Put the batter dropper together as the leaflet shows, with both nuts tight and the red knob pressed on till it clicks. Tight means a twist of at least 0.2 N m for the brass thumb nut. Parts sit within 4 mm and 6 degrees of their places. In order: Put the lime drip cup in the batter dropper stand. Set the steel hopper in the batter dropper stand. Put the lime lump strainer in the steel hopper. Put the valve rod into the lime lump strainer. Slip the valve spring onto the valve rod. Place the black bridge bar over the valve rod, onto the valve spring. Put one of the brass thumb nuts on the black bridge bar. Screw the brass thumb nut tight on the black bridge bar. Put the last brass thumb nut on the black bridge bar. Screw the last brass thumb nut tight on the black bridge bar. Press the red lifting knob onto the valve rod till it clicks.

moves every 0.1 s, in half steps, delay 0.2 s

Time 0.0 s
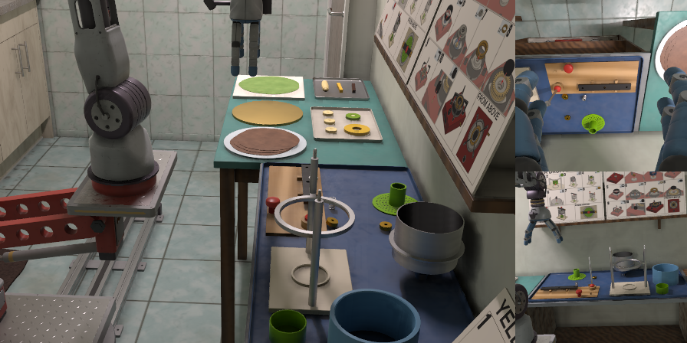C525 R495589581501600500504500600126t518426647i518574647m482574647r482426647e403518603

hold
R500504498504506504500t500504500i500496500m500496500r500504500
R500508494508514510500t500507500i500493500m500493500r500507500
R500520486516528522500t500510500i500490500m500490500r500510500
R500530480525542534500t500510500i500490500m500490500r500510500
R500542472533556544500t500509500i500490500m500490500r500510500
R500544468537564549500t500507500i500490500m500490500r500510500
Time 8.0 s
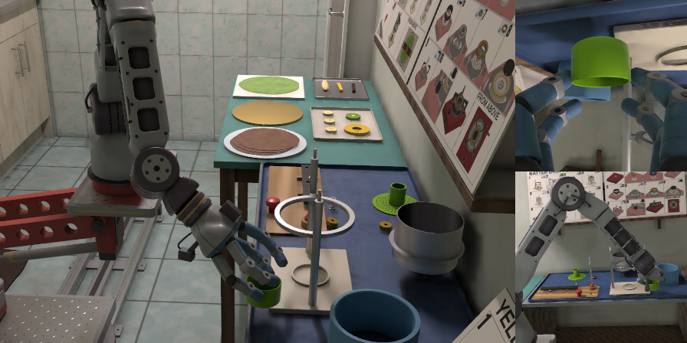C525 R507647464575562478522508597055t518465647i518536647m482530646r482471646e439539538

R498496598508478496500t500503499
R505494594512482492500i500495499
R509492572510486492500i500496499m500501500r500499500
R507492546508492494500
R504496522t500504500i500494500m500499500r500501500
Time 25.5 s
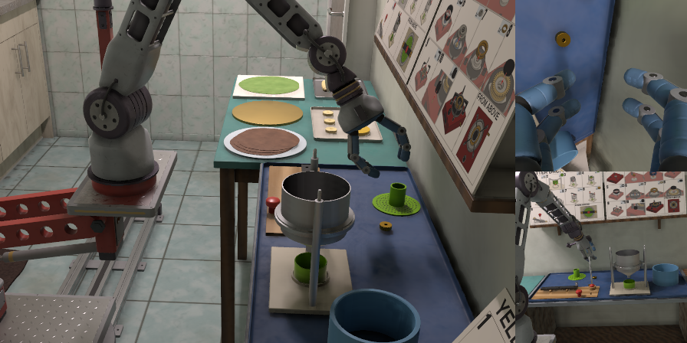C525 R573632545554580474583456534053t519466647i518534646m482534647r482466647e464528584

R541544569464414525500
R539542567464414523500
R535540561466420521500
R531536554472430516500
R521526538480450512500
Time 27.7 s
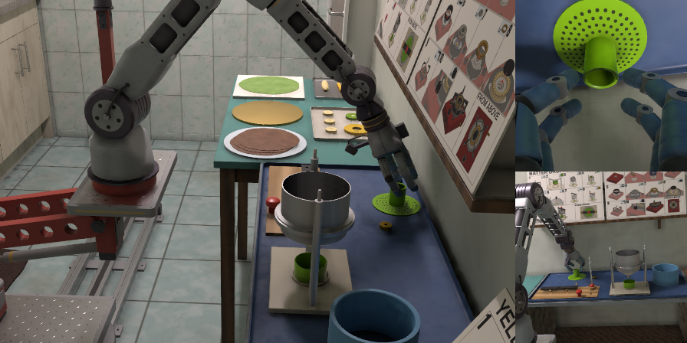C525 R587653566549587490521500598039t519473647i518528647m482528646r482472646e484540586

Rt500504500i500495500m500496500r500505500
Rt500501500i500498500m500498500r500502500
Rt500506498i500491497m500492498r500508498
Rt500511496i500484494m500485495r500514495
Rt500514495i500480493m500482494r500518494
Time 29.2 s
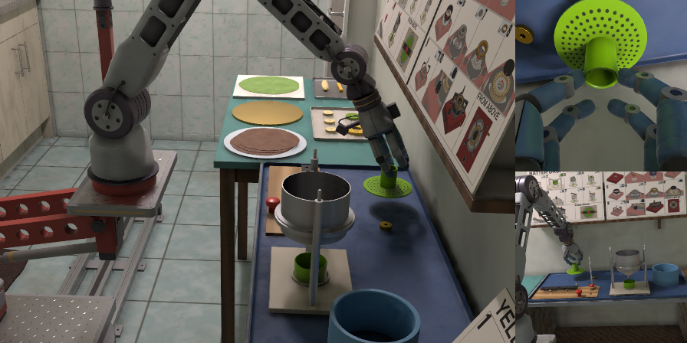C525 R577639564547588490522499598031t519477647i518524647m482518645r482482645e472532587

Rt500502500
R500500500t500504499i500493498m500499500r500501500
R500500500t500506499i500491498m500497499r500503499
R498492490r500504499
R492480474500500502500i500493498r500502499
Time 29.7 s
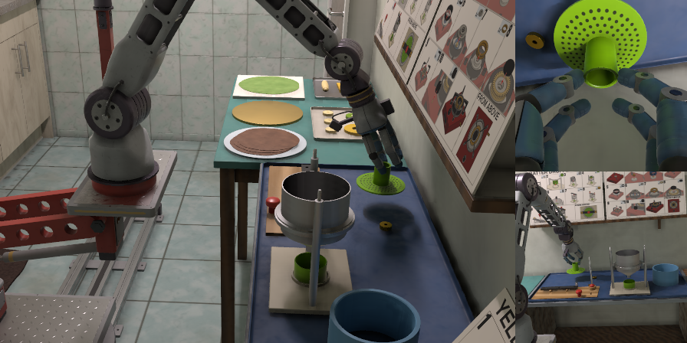C525 R576639564547588490522499598031t519476647i518524647m482519646r482481646e471531587

R483462450498500502500t500504498i500494498m500501500r500499500
R477448428496502504500t500504499i500495499m500502501r500498501
R471436414496502504500t500503499m500503501r500497501
R469432408496502502500m500502501
R467430407496502502500
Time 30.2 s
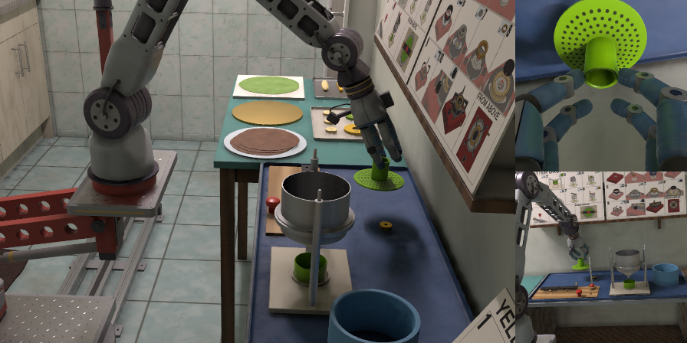C525 R570627547544589488522502597032t519477647i518524647m482519646r482481646e464529583

R467430405494502504500i500495499m500501500r500499500
R467430405t500503499i500496499r500499500
R467430407494502502500
R465432407i500495499
R463436405496502502500t500504499i500493498m500498500r500502500
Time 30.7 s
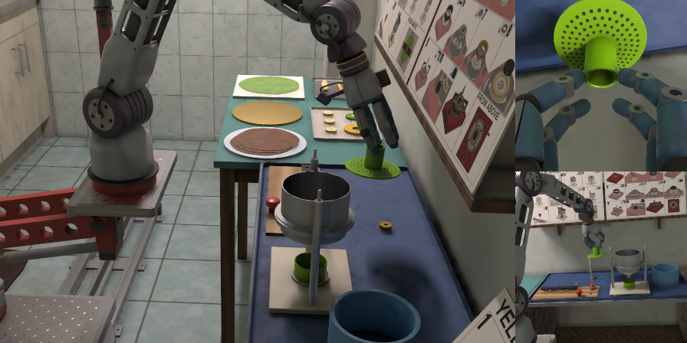C525 R562610525543589484524506597032t519477647i518525647m482520646r482480646e457526578

R458444399496502502500t500505499i500491498m500496499r500504499
R452456399t500506499
R440472401500502502500t500505499i500492498
R429486409504500504500i500494498m500501500r500499500
R419502429508500506500t500504499i500495499m500502501r500498501
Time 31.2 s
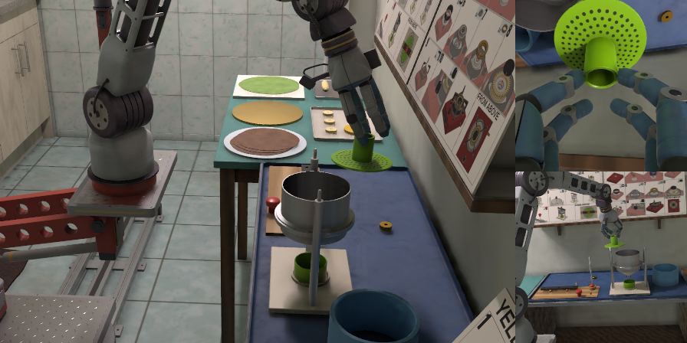C525 R550597499541589482525508597031t519477647i518524647m482517645r482483645e453527570

R417516451512500508500t500503499m500503501r500497501
R436522475512500506500i500496499r500497501
R460520489510500504500m500502500
R482512498m500502500
Rt500502499i500496499r500499500
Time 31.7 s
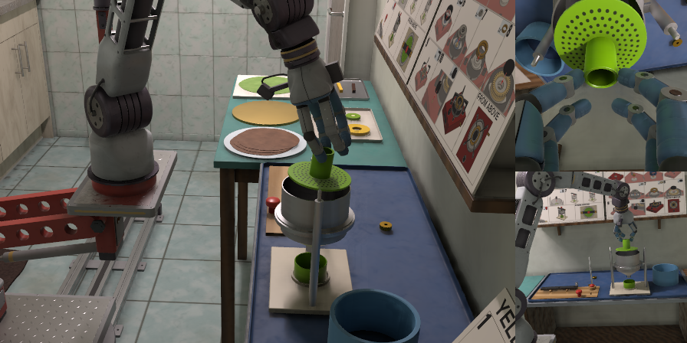C525 R532600488537592490524500597032t519477647i518524647m482520646r482480646e448527564

R500500500500500502500
R500498500t500503499
Rt500505499i500492498m500496499r500503499
R500500500t500508498i500488497m500493498r500507498
R504504498502500506500m500493498
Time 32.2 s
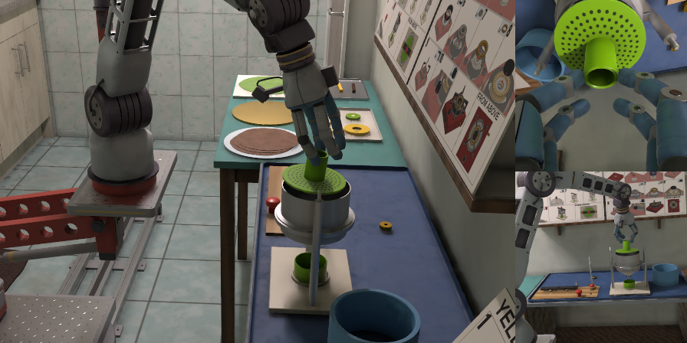C525 R532601488536593491524500597032t519477647i518524647m482521646r482479646e448528564

R504510494506500512500t500507498i500490497m500497499r500503499
R504530496504500512500t500505499i500492498m500501501r500499501
R502546498t500504499i500494498m500504501r500497501
R502558502i500495498r500496501
R498562500t500503500m500504501r500496501
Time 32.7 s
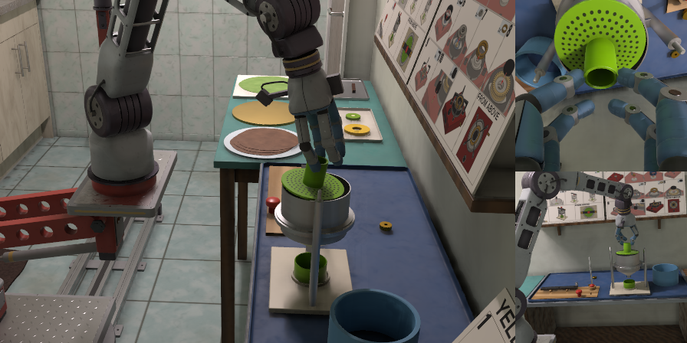C525 R532606487530595493524499597031t519477647i518524647m482516645r482484645e452530561

R498556500t500502500i500495499
R498548498m500502501
R500540500t500502499r500498500
R500532500r500499500
R500524500t500499500i500501500m500502500r500498500
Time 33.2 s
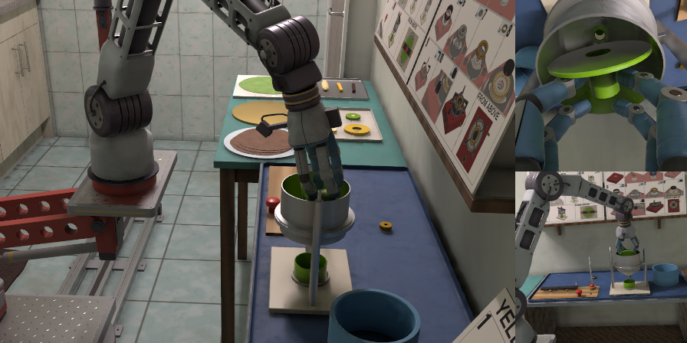C525 R532620487530595493524499597026t518479647i518521646m482520646r482480646e454532558

R500520500
R500514500r500497501
Rm500503501
hold
Rr500497501
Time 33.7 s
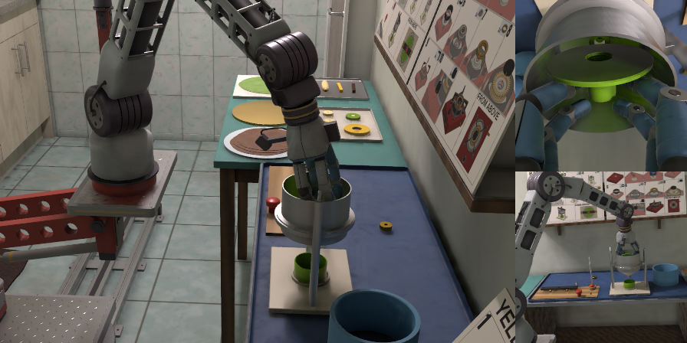C525 R532624487530595493524499597028t518478647i518522646m482521646r482480646e454532558

R500500500502500502500t500498500i500501500m500504501r500495501
R494498502504500512500t500495500i500505500m500509500r500490501
R488496502504500524500m500510500r500489501
R490498502504500528500m500509500r500490500
R496502500504500524500r500491500
R496504500506500522500i500502500
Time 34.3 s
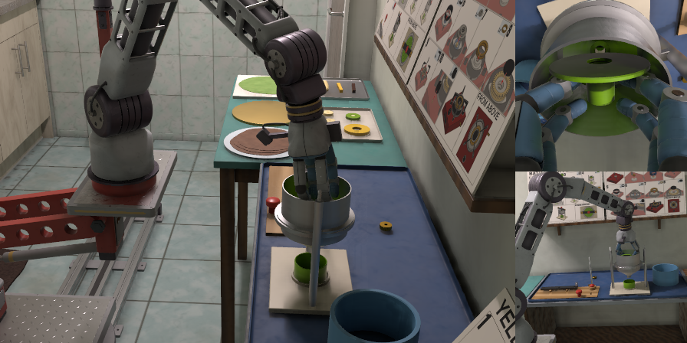C525 R530623488516599496524500597036t518473647i518526646m482526646r482474647e457534556

R496506500506500522500
R496508502504500522500m500506501
R494510502504500518500
R496510500504500512500r500492501
R498510500502500508500i500502501
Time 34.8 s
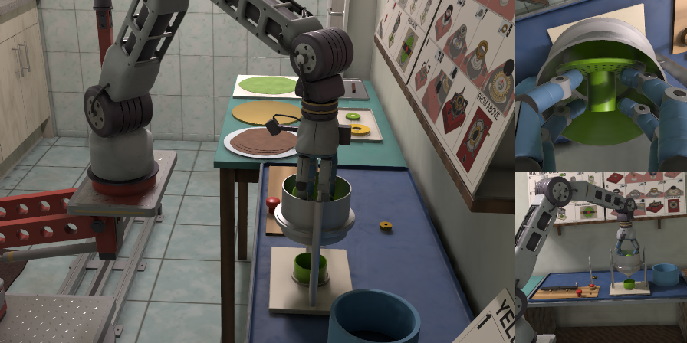C525 R528623488501600500524500597037t518473647i518526646m482527647r482474646e463539553

Rm500506500r500491501
hold
hold
R504508500500502496500i500502500
R508508498500502490500
R508508498500500492500
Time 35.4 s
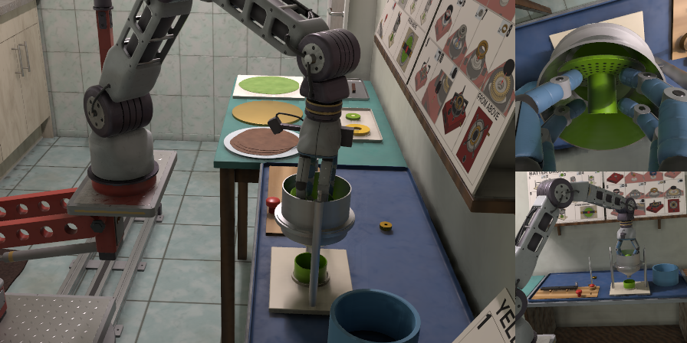C525 R528624488499600500524501597037t518473647i518527647m482527646r482474647e464539553

Rr500490501
R506506500500500500500
hold
Ri500503500m500506501r500489501
Rt500502500i500499500m500502501r500496501
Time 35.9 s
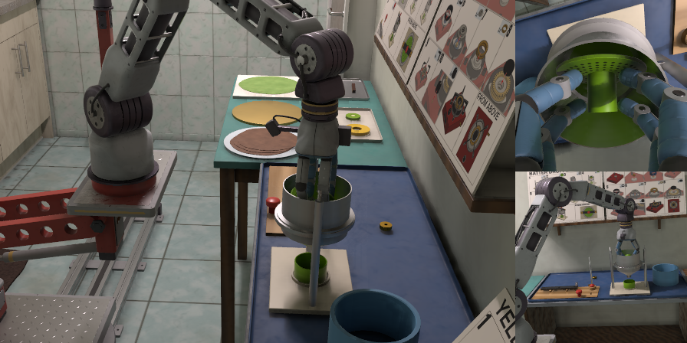C525 R529624488503600499525500597037t518473647i518526647m482527646r482474647e462538554

R504504498t500505500i500496500m500497500r500503500
R502502500i500496500m500495500r500504500
Rt500503499i500495499m500495499r500505499
Rt500506498i500490497m500490497r500510497
Rt500509496i500485494m500484494r500517494
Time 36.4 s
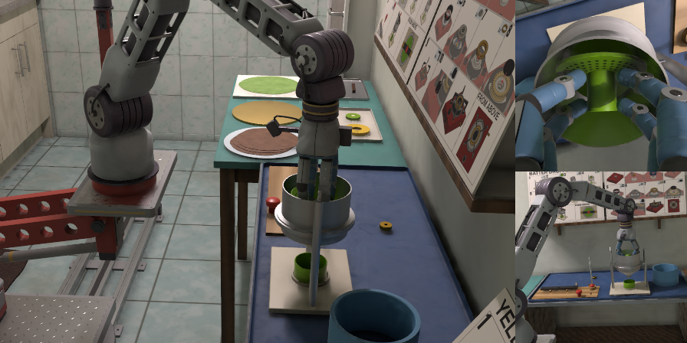C525 R529624488503600499525500597028t518478646i518522646m482524647r482476647e463538554

R500498500t500509497i500487495m500483494r500517494
R500494500502500502500t500496502i500506503m500498501r500501501
R498488500502500506500i500511505
R500486500502500510500
R500484500502500512500
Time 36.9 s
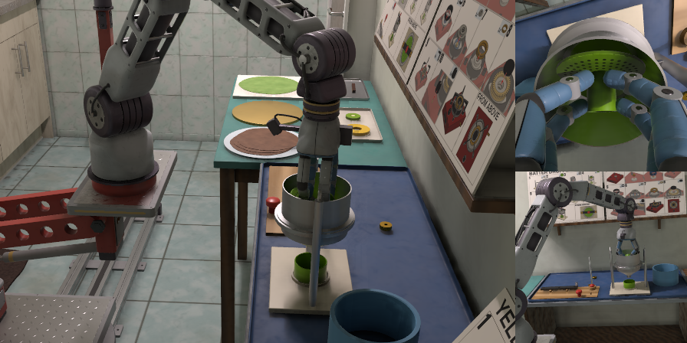C525 R528622488500600500524500597023t518480646i518519646m482524647r482476647e463539553

R498488500504500514500m500497499r500503499
R496490500504500514500r500504499
R498496500m500496499
Rr500504499
Rm500496499r500504498
